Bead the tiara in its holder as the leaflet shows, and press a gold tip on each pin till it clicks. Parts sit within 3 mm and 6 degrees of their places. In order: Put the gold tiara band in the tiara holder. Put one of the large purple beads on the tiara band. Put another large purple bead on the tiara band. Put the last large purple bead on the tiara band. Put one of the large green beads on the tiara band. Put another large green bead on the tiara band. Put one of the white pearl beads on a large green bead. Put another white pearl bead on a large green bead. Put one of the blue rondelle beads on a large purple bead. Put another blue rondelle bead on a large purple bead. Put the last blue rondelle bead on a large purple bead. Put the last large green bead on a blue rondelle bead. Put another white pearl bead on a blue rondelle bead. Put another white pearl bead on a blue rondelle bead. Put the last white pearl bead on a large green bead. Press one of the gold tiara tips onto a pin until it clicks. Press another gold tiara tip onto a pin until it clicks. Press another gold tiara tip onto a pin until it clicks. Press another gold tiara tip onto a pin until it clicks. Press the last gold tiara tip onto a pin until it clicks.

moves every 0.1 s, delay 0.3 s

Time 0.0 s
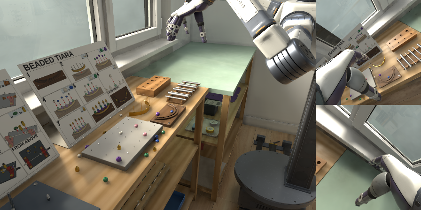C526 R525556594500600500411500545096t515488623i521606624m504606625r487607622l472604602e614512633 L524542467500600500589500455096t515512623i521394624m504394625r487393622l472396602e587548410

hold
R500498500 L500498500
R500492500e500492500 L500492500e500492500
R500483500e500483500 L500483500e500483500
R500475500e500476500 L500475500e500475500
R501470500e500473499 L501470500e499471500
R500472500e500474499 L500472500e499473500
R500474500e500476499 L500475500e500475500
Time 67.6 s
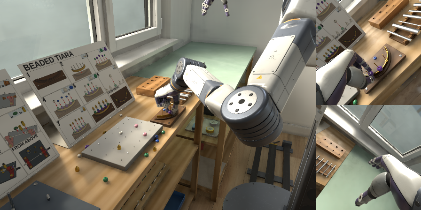C526 R568531564500600500411500545096t515488623i521606624m504606625r487607622l472604602e661503593 L509608458507599508574500433005t515468625i516440626m507456568r491460560l479460555e544560357

Li500498500m500501504r499500502
Lr499500502l500500502
Lm500500502
Lr500500502l500500502
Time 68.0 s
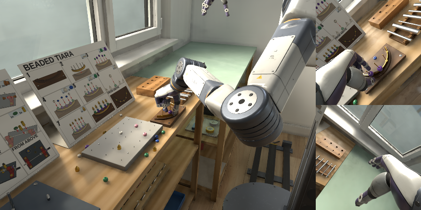C526 R568531564500600500411500545096t515488623i521606624m504606625r487607622l472604602e661503593 L509608458507599508574500433012t515473624i515434626m507456571r491459562l479460556e544560357

Lr500500502
Ll500501501
hold
Lm499500501
hold
L500496500
L500489500
L498478499
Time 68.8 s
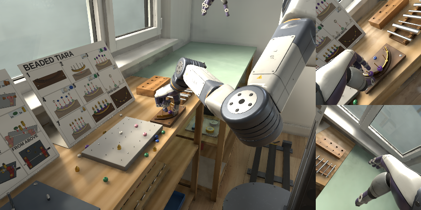C526 R568531564500600500411500545096t515488623i521606624m504606625r487607622l472604602e661503593 L509608458507599508575500433012t515472624i515434626m506457574r490460566l478461559e544560357

L495468497
L490469494500497500500
L486480490499491500500
L483491488499485500500
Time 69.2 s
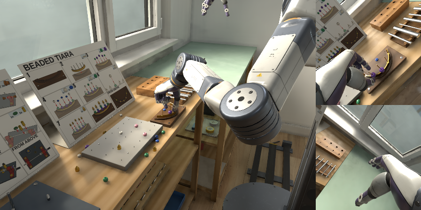C526 R568531564500600500411500545096t515488623i521606624m504606625r487607622l472604602e661503593 L508603458507599508575500433012t515472624i515434626m506457574r490460566l478461559e543559356

L482498488499482500500
L481500487499481500500
L478502485499480500500
L477503484499480500500
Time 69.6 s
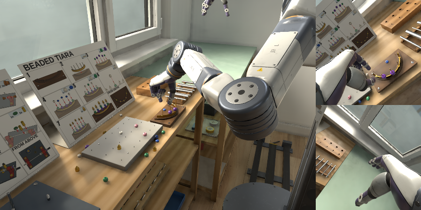C526 R568531564500600500411500545096t515488623i521606624m504606625r487607622l472604602e661503593 L503596454506600508583500444012t515472624i515434626m506457574r490460566l478461559e541555355

L475503483499480500500
L475503483499480500500
L475503483499480500500
L475503483499480500500e496503507
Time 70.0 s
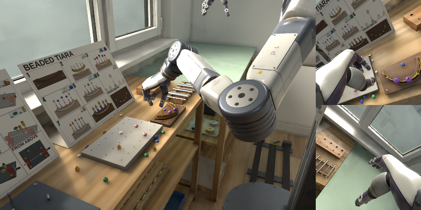C526 R568531564500600500411500545096t515488623i521606624m504606625r487607622l472604602e661503593 L494596448504600508595499468012t515472624i515434626m506457574r490460566l478461559e542557356

L475503483499480500500
L475503484499480500500
L475503484499480500500
L475503483499481500500
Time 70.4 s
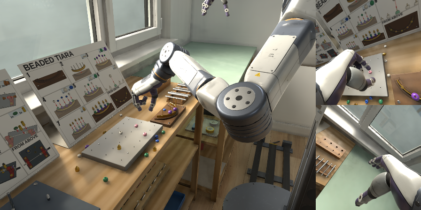C526 R568531564500600500411500545096t515488623i521606624m504606625r487607622l472604602e661503593 L485597441502600508600498493012t515472624i515434626m506457574r490460566l478461559e541559358

L475503483498480500500
L475503483498480500500
L476503484499480500500
L475503483499480500500
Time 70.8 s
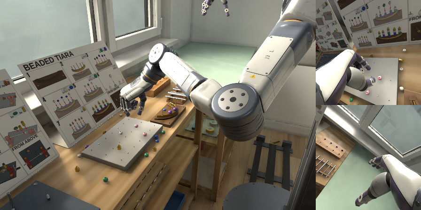C526 R568531564500600500411500545096t515488623i521606624m504606625r487607622l472604602e661503593 L474599434501600507597498523012t515472624i515434626m506457574r490460566l478461559e539562364

L475503483499480500500
L475503483499480500500
L475503483499480500500
L475502483499480500500
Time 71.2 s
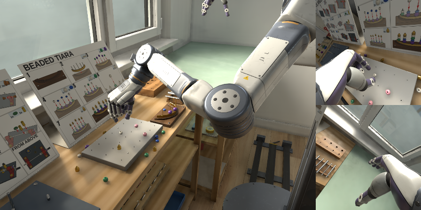C526 R568531564500600500411500545096t515488623i521606624m504606625r487607622l472604602e661503593 L464600428499600506588498548012t515472624i515434626m506457574r490460566l478461559e536564370

L474502483498480500500
L475503483498480501500
L476503484498481500500e486495520
L479503485499481500500
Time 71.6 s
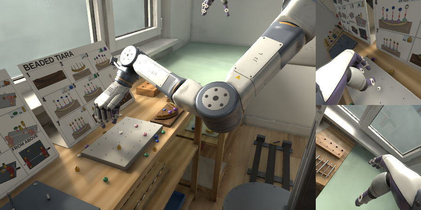C526 R568531564500600500411500545096t515488623i521606624m504606625r487607622l472604602e661503593 L456601422498600505574498567012t515472624i515434626m506457574r490460566l478461559e533565375

L483502489499480500500
L486506491499482501500
L484510490499487501500
L485515489499493500500
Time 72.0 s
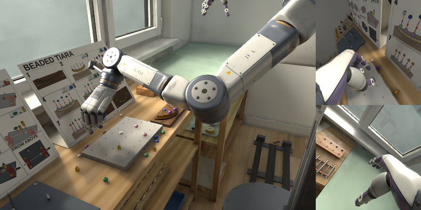C526 R568531564500600500411500545096t515488623i521606624m504606625r487607622l472604602e661503593 L446602415498600503551499586012t515472624i515434626m506457574r490460566l478461559e527563386

L489517492
L495515497
L498508499
hold
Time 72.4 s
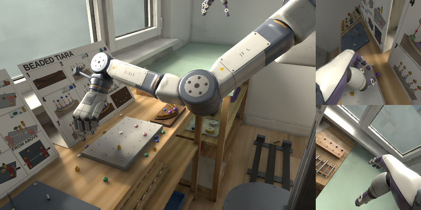C526 R568531564500600500411500545096t515488623i521606624m504606625r487607622l472604602e661503593 L441606412497600501540500592012t515472624i515434626m506457574r490460566l478461559e524562391

hold
hold
L500507501
L501513501
L501518502
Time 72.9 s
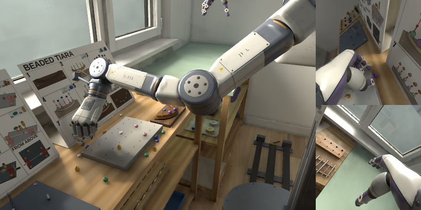C526 R568531564500600500411500545096t515488623i521606624m504606625r487607622l472604602e661503593 L440609412497600501540500592012t515472624i515434626m506457574r490460566l478461559e524563392

L501516501
L500511501
hold
hold
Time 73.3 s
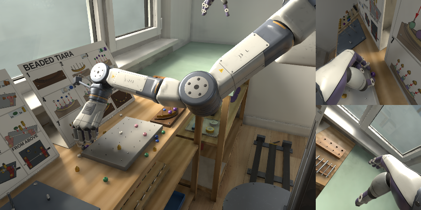C526 R568531564500600500411500545096t515488623i521606624m504606625r487607622l472604602e661503593 L440614412497600501540500592012t515472624i515434626m506457574r490460566l478461559e525564393

Lt500495500i500506500
hold
Lt500495500i501507500
Lt500495500i501505499
Lt500497499i501506498m500500499l501500500
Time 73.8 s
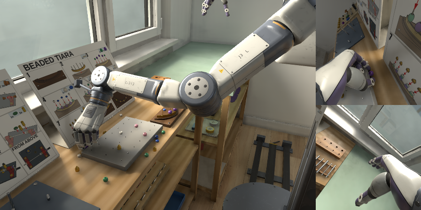C526 R569531564500600500411500545096t515488623i521606624m504606625r487607622l472604602e661503593 L440616412497600501540500592011t515472624i515434626m506457574r490460566l478461559e525564394

Lt500495499i501507498m500500497r500500497l501500498
hold
Lm500500497r500500497l500500497
Lm500500497r500500497
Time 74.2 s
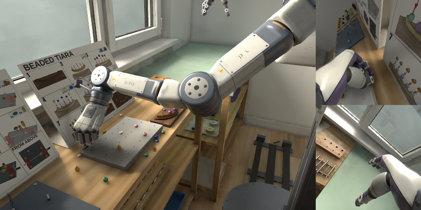C526 R568531564500600500411500545096t515488623i521606624m504606625r487607622l472604602e661503593 L440616412497600501540500591003t515467625i516440626m506457574r490460566l478461559e525564394

Lm500500497l500499498
hold
Lm500500498r500499499l500499499
L500496500
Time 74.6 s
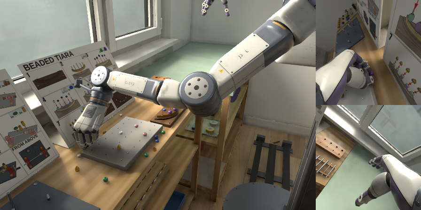C526 R568531564500600500411500545096t515488623i521606624m504606625r487607622l472604602e661503593 L440616412497600501540500591003t515467625i516441626m506456570r490460562l479461556e525564394

L500489500
L503483502
L509480507t501494498r500500499
L513482511500502500500
L513487511500506500500e504501488
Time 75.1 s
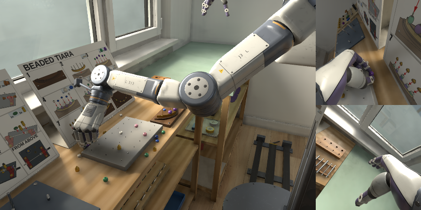C526 R568531564500600500411500545096t515488623i521606624m504606625r487607622l472604602e661503593 L440613412497600501540500591003t515467625i516442626m506456568r490459561l478460555e525564393

L513492510500511500500e506501484
L514495510500515500500e508502481
L518495515501518500500
L523494519501520499500
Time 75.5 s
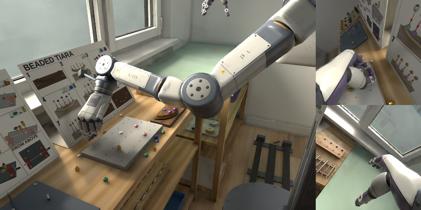C526 R569531564500600500411500545096t515488623i521606624m504606625r487607622l472604602e661503593 L445607416497600501545501589003t515467624i516442626m506456568r490459560l478460555e527564388

L528493522500520499500
L529493523500520500500
L529493523500520500500
L528493523500520500500
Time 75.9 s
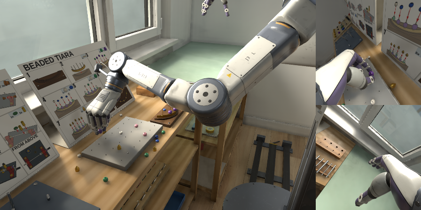C526 R568531564500600500411500545096t515488623i521606624m504606625r487607622l472604602e661503593 L451605421497600502562500578003t515467624i516442626m506456568r490459560l478460555e530565383

L528494523500520499500
L529494523500519499500e505497487
L529493523501520499500
L529493522501520500500
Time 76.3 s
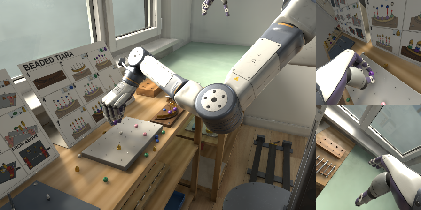C526 R568531564500600500411500545096t515488623i521606624m504606625r487607622l472604602e661503593 L462602430497600502581501559003t515467624i516442626m506456568r490459560l478460555e534567377

L528494523501520500500
L529494523500520500500
L528494523500520499500
L529493523500520499500
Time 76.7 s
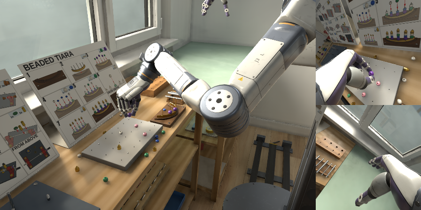C526 R568531564500600500411500545096t515488623i521606624m504606625r487607622l472604602e661503593 L475600439498600503595500532003t515467624i516442626m506456568r490459560l478460555e537565371

L528493523500520499500
L529493523500520500500
L529493523500519500500e498497499
L529493523501519500500
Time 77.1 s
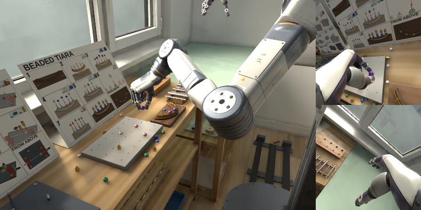C526 R568531564500600500411500545096t515488623i521606624m504606625r487607622l472604602e661503593 L486597448500600503600500506003t515467624i516442626m506456568r490459560l478460555e537565370

L529493524500520499500
L528493523500520499500t502494499i500504499
L528493523500520500500
L528494522501520500500
